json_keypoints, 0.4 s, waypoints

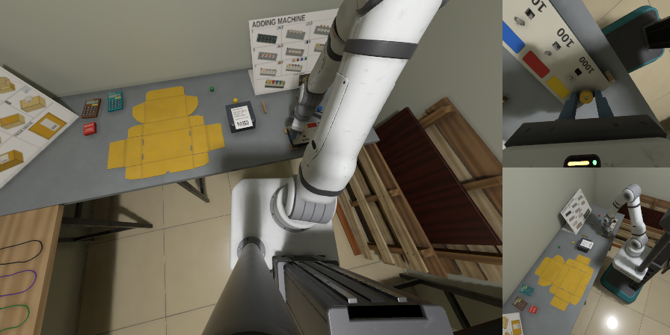R 394 -52 50, -1 -1 -100, -93 38 1, 33. Base. Camera -20 149 696, 36 -1 -93, -1 -100 0
{"arm": {"points": [395.5, -51.7, 169.8, 418.9, -62.3, 49.6, 369.9, -42.3, 50.0]}, "base": [0.0, 0.0, 0.000]}

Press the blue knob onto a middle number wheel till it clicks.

{"arm": {"points": [402.1, -57.7, 185.8, 425.8, -67.5, 65.6, 376.1, -49.2, 66.0]}}
